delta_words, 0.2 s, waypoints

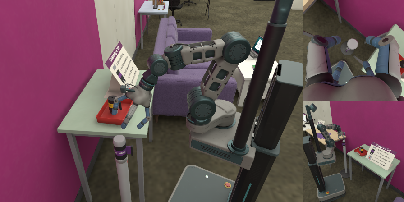R -102 575 713, -48 86 -16, 11 24 96, 99, tips 0 -59 158, 59 0 158, 0 59 158, -59 0 157. Base. Camera 833, 0 56 83, 100 0 0

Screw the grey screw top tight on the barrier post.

done
